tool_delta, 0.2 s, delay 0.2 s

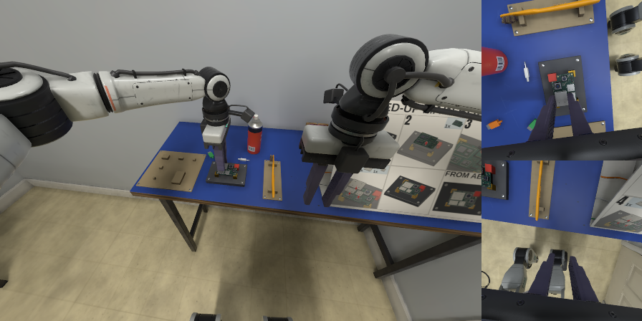R 168 322 203, -1 100 -8, 99 0 -13, 30. L -62 407 392, 0 100 0, -14 0 -99, 24. Base. Head 2 45. Camera 1253, 0 71 71, 100 0 0

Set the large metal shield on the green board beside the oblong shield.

R500500500 L500500503500500500497
